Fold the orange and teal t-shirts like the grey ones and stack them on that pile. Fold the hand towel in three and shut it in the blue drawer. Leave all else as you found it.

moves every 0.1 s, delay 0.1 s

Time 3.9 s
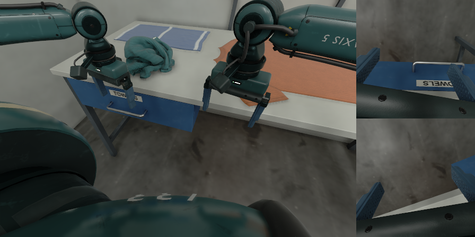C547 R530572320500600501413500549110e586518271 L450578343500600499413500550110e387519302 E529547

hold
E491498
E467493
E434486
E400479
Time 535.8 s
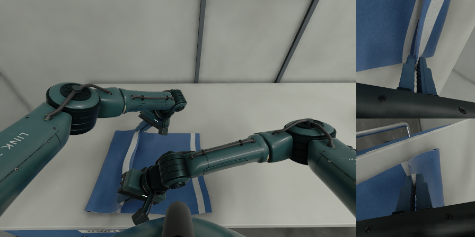C542 R458617293430571499429430499004e570566303 L456617358430571500429430500006e447548309 E500542

hold
hold
hold
R500500500
L500500501
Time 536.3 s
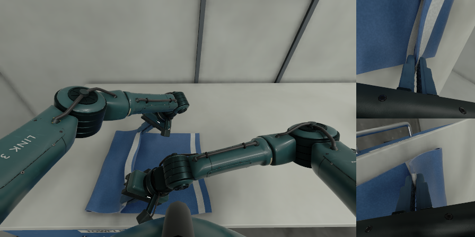C542 R459618293430571499429430499004e571567303 L457618358429571500429429500006e448549309 E500542

L499500501
hold
hold
hold
R501503500500500499500 L502503500500500499500
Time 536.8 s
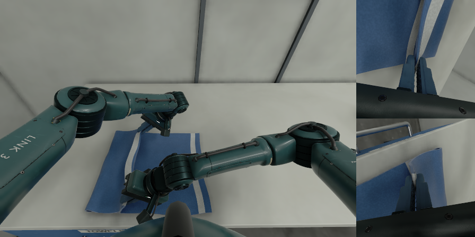C542 R459618293430571499429430499004e571567303 L457618358429571500429429500006e448549309 E500542

R503507500500500498500 L503507500500500497500
R504508500500500497500 L504509500500500497500
R504508500500500496510 L503508501500500496504
R502505500500500494506 L503506500500500495500
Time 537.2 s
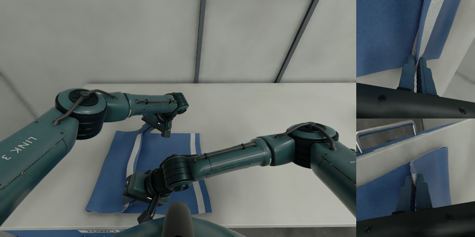C542 R460621293432574499426432500004e570567303 L458621358432573500427432500006e448550309 E500542

R501502500500500493516 L501503500500500493511
R501501500500500493500 L501501500500500492500
R502501500500500492516 L501501500500500492512e487493502
R502501500500500492500e487488506 L501501500500500492500
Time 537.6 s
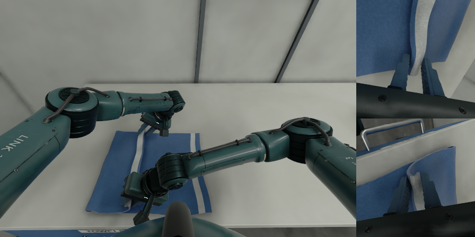C542 R461622293440580499420440500024e567565305 L459622358440580500420440499025e444549309 E500542

R501501500500500492508 L500500500499500492508
R501501500500500491500 L501501500499501491500
R501501500500500489507 L501502500500501489507
R501501500500500488500 L501502500500500488500
